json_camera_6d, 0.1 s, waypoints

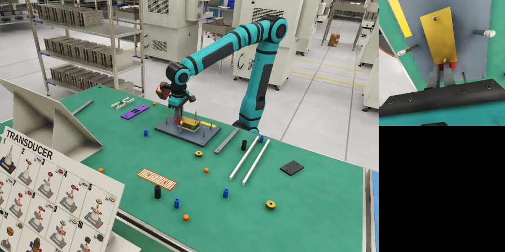R -46 -46 1284, 1 79 61, -50 53 -68, 11. Camera 1460, 6 -86 -50
{"arm": {"position": [-0.046, -0.046, 1.284], "rotation": [0.864, 0.296, -0.408, -0.503, 0.531, -0.681], "gripper": 0.011}}

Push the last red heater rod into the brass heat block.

{"arm": {"position": [-0.044, -0.046, 1.283], "rotation": [0.863, 0.299, -0.406, -0.504, 0.533, -0.679], "gripper": 0.000}}
